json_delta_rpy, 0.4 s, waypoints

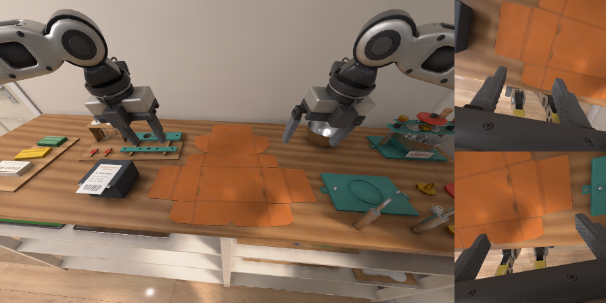R 435 -202 240, 16 9 -98, 1 -100 -9, 110. L 436 194 240, 17 -9 -98, -1 -100 9, 59. Base. Head 0 42. Camera 121 0 481, 74 0 -67, 0 -100 0

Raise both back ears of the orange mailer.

{"right": {"position": {"x": 56.9, "y": 15.2, "z": -68.3}, "rotation": {"roll": 0.0, "pitch": -0.5, "yaw": 0.1}}, "left": {"position": {"x": 57.9, "y": -24.7, "z": -68.2}, "rotation": {"roll": 0.1, "pitch": -0.5, "yaw": 0.0}, "grip": 0.72}, "base": {"forward": 0.0, "left": 0.0, "turn_left": 0.1}, "head": {"pan": -0.2, "tilt": -0.6}}
